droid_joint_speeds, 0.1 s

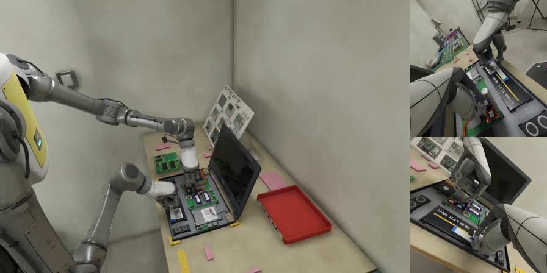R joints 2 13 -57 109 -33 -87 74, 441 -66 889, 10 -3 -99, 95 -28 10, 5, tips 16 36 134, 17 64 135, 7 49 71, -11 45 64. L joints 43 25 -55 89 76 -68 -48, 551 3 905, -4 3 -100, 23 97 2, 6, tips 16 -35 133, 17 -66 134, 7 -47 80, -10 -43 71. Torso joints 908. Base. Camera 248 -741 1602, 40 76 -52, 86 -50 -6

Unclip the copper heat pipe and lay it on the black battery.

[0.06, 0.12, 0.07, 0.15, 0.18, 0.06, -0.19, 0.95, 0.005, 0.019, 0.005, -0.001, -0.011, 0.004, 0.000, -0.005, 0.010, 0.000, -0.008, 0.016, 0.29, -0.28, 0.02, -0.70, 0.18, -0.09, -0.23, 0.98, -0.004, 0.057, 0.029, -0.006, -0.059, 0.026, -0.010, 0.001, 0.010, -0.010, 0.004, 0.008, 0.000, 0.000, 0.000, 0.00]
